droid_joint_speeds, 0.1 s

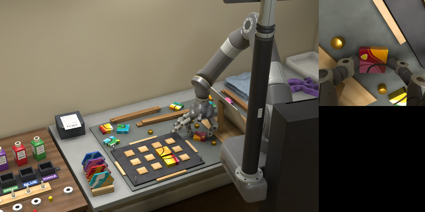R joints 13 53 27 104 -52 38 -30, 584 84 36, 0 0 -100, 49 87 0, 51, tips 0 -36 176, 30 125 157, 0 39 180, -30 125 157. Torso joints 837. Base. Camera -1204 769 1363, 82 -22 -52, -27 -96 -1

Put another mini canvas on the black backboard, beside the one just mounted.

[0.03, -0.16, 0.07, 0.09, 0.06, 0.08, -0.05, 0.76, 0.000, 0.000, 0.000, 0.000, 0.000, 0.000, 0.000, 0.000, 0.000, 0.000, 0.000, 0.000, 0.001, 0.000, 0.000, 0.00]
